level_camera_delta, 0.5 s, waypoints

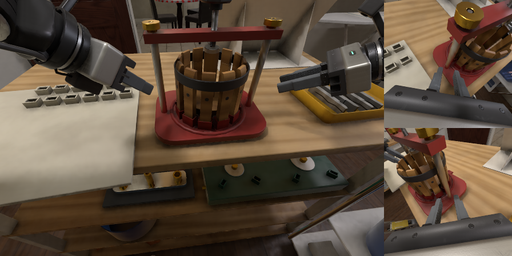R 206 177 324, -74 53 42, 49 0 87, 29. L -102 162 288, 41 73 55, 80 1 -60, 26. Base. Head 5 44. Camera 281, 0 70 72, 100 0 0

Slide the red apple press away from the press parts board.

R445542530 L530556540498499500500 E501500
